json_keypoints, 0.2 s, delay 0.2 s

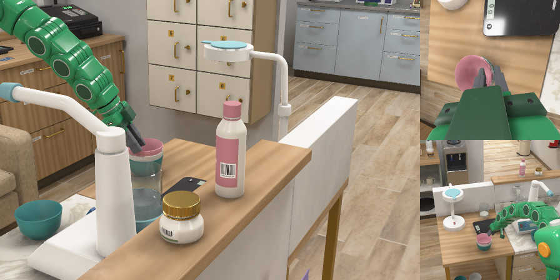R 755 198 112, 42 31 -85, 30 -93 -19, 22. Camera 1594 -903 663, -45 82 -36, 87 49 1
{"arm": {"points": [704.4, 161.2, 214.7, 748.5, 217.7, 116.2, 761.2, 178.5, 108.4]}}

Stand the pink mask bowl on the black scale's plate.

{"arm": {"points": [703.6, 163.8, 202.1, 748.6, 220.7, 104.2, 761.3, 181.6, 96.3]}}
